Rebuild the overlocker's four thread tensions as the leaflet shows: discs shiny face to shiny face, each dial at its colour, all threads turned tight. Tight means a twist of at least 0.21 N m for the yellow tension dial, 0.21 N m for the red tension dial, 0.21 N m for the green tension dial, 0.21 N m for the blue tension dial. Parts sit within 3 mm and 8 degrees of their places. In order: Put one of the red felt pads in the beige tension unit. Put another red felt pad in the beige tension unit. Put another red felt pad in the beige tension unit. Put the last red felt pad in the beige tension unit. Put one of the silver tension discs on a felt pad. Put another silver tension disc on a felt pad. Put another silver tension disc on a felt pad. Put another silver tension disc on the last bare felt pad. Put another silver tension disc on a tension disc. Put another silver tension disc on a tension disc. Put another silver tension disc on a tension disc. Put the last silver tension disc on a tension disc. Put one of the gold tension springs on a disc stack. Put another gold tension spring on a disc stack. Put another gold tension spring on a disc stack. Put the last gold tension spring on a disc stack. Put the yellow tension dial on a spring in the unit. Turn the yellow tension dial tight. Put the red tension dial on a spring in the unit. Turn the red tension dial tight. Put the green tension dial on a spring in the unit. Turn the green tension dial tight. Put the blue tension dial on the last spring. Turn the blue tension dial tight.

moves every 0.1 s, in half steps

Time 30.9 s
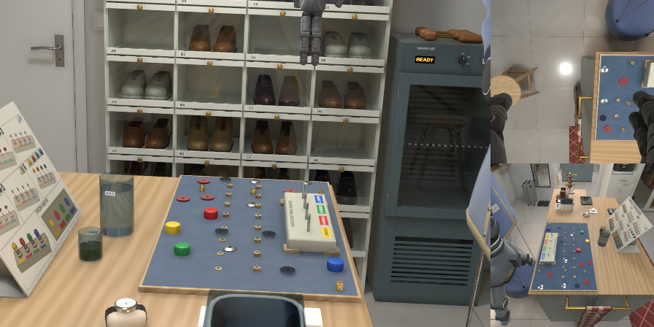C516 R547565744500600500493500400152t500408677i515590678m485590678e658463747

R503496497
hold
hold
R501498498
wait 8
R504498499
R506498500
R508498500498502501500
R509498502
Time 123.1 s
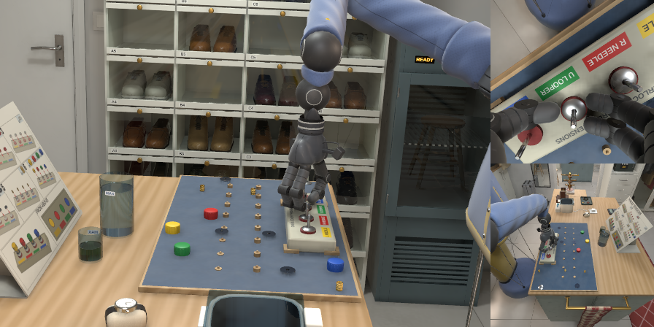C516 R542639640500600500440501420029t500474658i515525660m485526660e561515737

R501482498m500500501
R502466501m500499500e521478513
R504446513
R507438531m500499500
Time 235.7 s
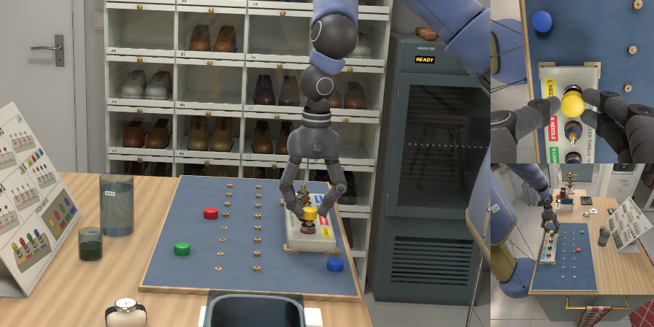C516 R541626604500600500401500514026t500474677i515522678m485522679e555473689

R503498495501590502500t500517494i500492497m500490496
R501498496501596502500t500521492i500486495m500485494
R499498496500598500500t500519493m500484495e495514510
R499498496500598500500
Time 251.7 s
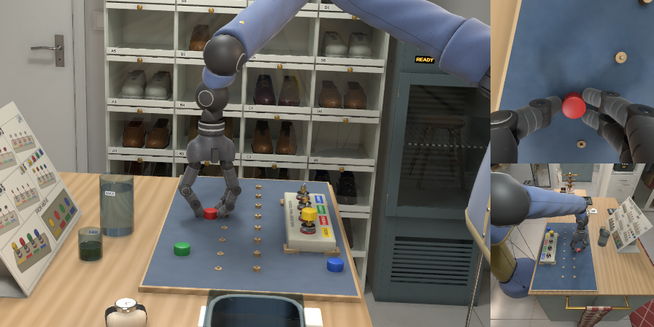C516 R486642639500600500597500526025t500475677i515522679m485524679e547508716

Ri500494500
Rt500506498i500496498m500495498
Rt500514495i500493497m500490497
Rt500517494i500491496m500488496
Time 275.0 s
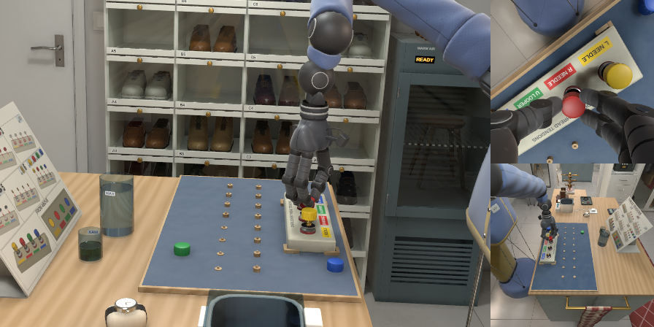C516 R542626622500600500429500430021t500476676i515518677m485522678e557492717

R499498498500590500500i500488496m500483494
R499496498500558500500
hold
hold
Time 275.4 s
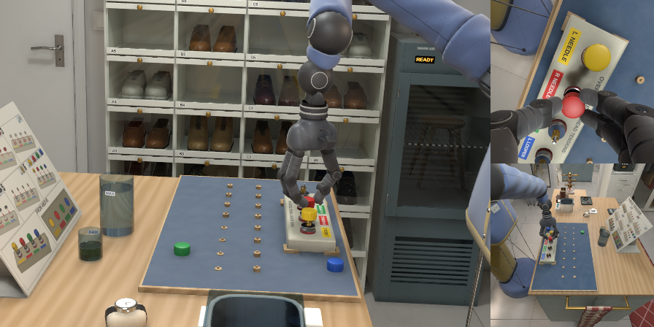C516 R541626622501600500406501466021t500476676i515518677m485522678e556494718

hold
R500498500501496502500t500510497i500494498m500491497
R500498500501494502500t500499500i500499500m500499500
R500498500500494500500t500498500i500501500m500502500
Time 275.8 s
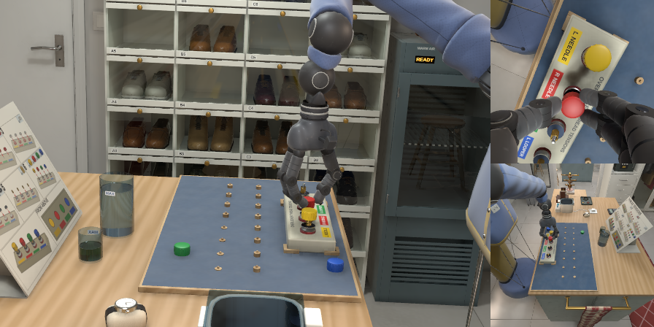C516 R541626622500600500407500464023t500475677i515519678m485522678e556493718

R500498500500492500500t500498500i500503500m500503500e503498503
R501498502500484500500t500497500i500504500m500504500
R502498499500472500500t500496500i500508500m500505500
R502498499500444500500t500496500i500509500
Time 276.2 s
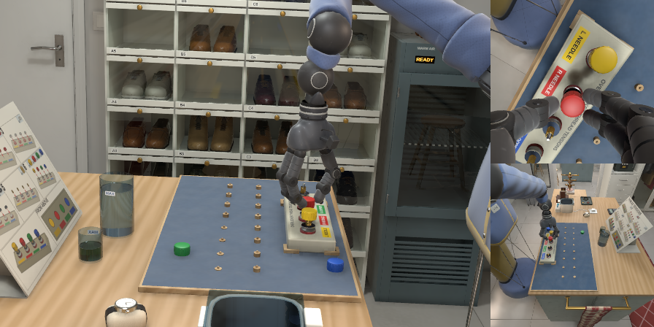C516 R541627622500600500414500449032t500471677i515524678m485526678e557493718

R500496500500418500500t500498500i500507500m500503500e504496501
R499496498500408500500i500503500
R501496498500404500500t500501500e504496501
R499498498500404500500
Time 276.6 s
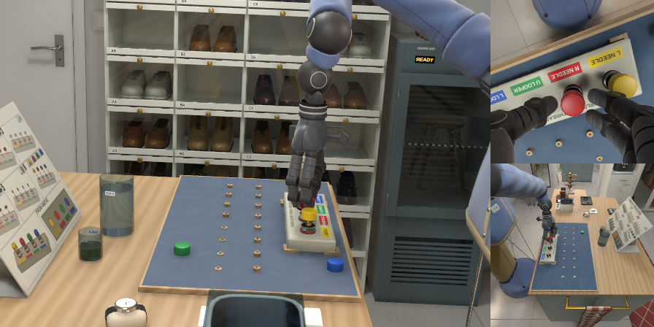C516 R541626622500600500467500406037t500470677i515529678m485528678e557492717

R499498498500404500500e502498501
R499498498500404500500
R499498498500404500500e502496499
R499498498500404500500
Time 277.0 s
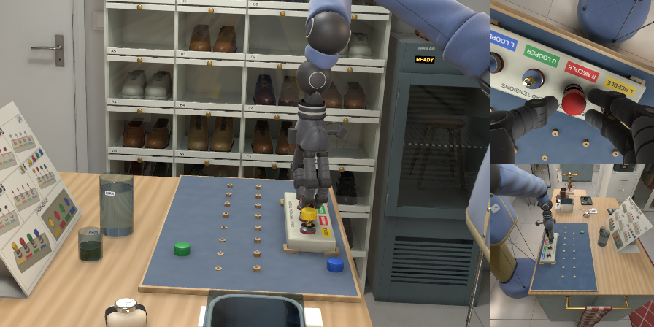C516 R540626622500600500538500407036t500470677i515529678m485528678e558490717

R501498496500404500500e502496499
R501498496500406500500
R501498496500406500500e504496499
R501498496500404500500
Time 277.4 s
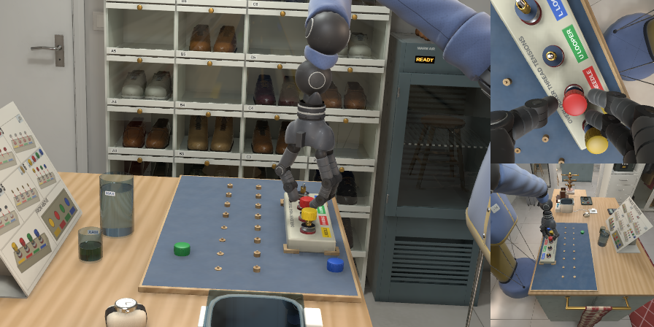C516 R540627622500600500589500455036t500470677i515529678m485528678e558489716

R501496496500404500500e502496499
R501496496500404500500
R501498498500404500500e502494499
R503498497500404500500
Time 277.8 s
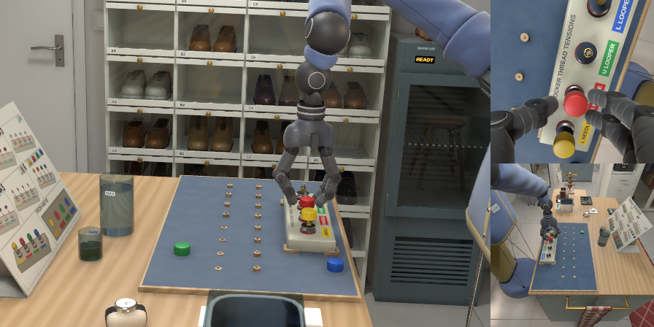C516 R540626622500600500597500525036t500470677i515529678m485528678e558487714

R503496495500404500500e504496499
R503498495500406500500
R503498497500404500500e502496501
R503498497499404498500
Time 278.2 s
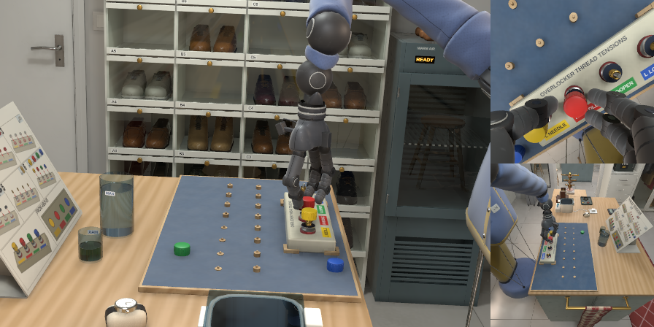C516 R540626621500600500556500583036t500470677i515529678m485528678e558486713

R505498496499406498500e502496501
R505498496500404500500
R503498497500404500500e504492501
R504498499500404500500
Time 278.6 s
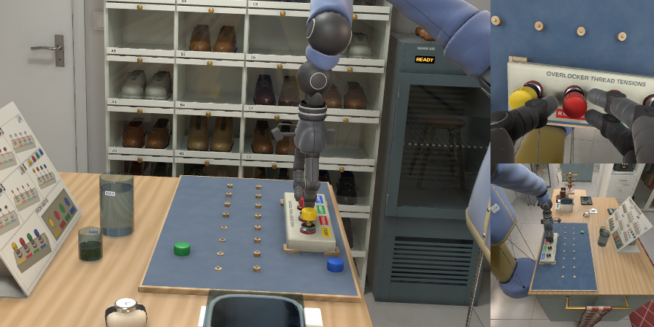C516 R541627621500600500487500599036t500470677i515529678m485528678e559484712

R504496499500404500500e506496505
R504496499498406499500
R504498499499406498500e504498505
R504500499500404500500
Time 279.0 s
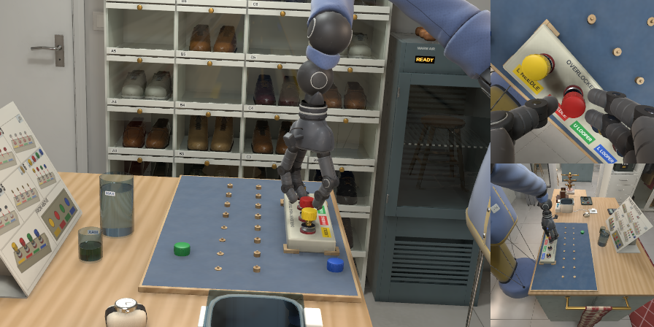C516 R541626621500600500425500566036t500470677i515529678m485528678e560483712

R504498499500404500500e504494499
R504498501500404500500
R502496499500424500500t500506500i500496500m500495500
R502498499500460500500e503500503
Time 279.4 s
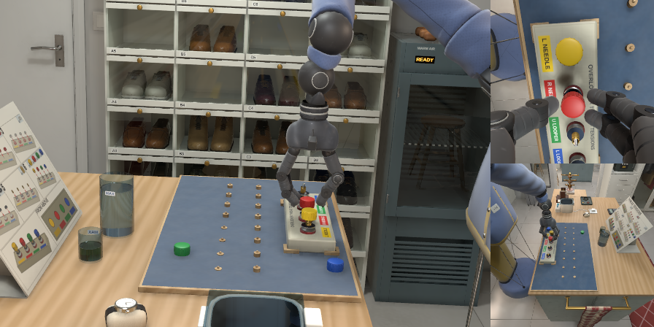C516 R541626622500600500401500511032t500473677i515528678m485527678e560482711

Ri500496500m500495500
R501496498500502500500t500501500i500496501m500495500
R501496496500510500500i500496501m500495500
R501498498500518500500i500495500m500495500
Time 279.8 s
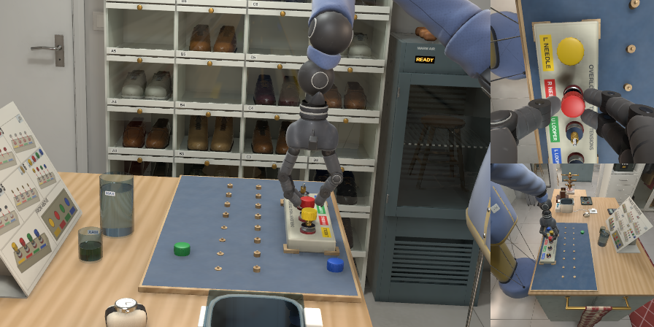C516 R541626622500600500401500514026t500474677i515523679m485523679e560481711

R501498498500540500500i500494500m500500499
R501498496500570500500t500500499i500494499e497508505
R503498495501588502500t500505498i500498499m500495498
R503498495501592502500t500513496i500494497m500489497e497508505
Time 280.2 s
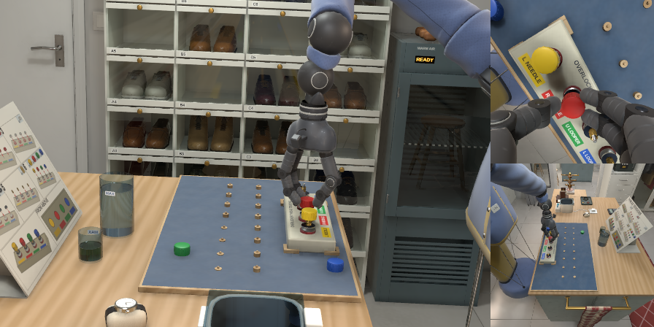C516 R541626621500600500422500562024t500475676i515520678m485523678e560482711

R501498498500594500500t500519494i500490496m500482495
R501496498500594500500t500519493i500487495m500480494
R501498498502594499500e496510507
R501498498502594499500
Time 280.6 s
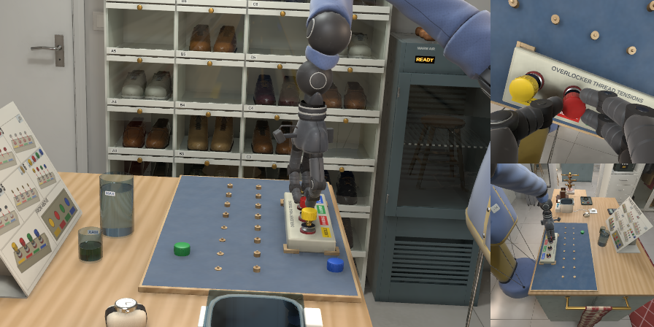C516 R540627621501600500481500598021t500477676i515519678m485522678e559484712

R501496496501594502500m500481493e500508506
R501496496501594502500
R501496496501592502500e498510509
R501496496500594500500e498508509
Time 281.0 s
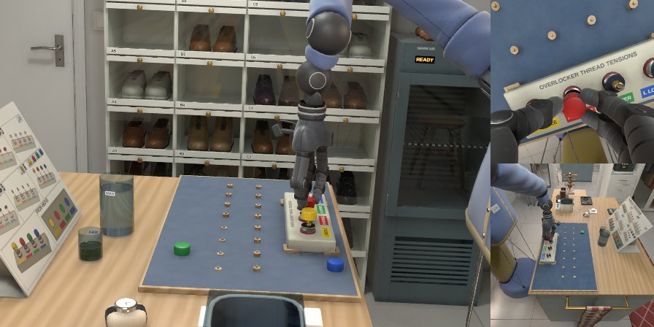C516 R540627622500600500549500587021t500477676i515519678m485523679e559485713

R501496496500594500500
R501496496501594502500e499510511
R501496496501594502500
R500496494501594502500e499510511
